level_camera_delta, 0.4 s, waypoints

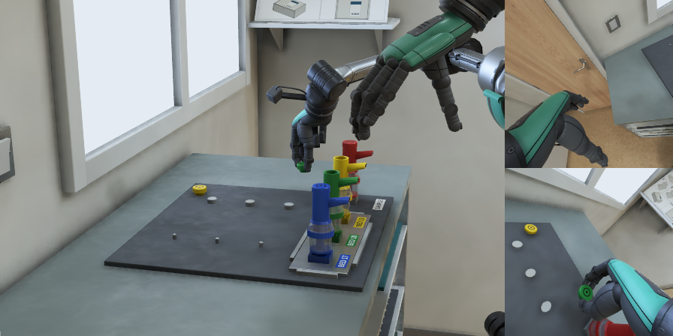R 104 458 1613, 0 100 0, -23 0 97, 24, tips 15 25 124, 24 64 126, 6 64 125, -10 40 63, -21 40 56. L 184 216 926, 1 100 0, 99 -1 11, 96, tips 15 12 123, 21 -106 124, 4 -106 125, -13 -107 122, -28 -104 102. Base. Camera 553, 0 28 96, 100 2 0

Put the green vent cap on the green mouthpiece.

R510404426500451500484t503528490i497484495m499488495r500500495l501501497 L500500500 B500500500
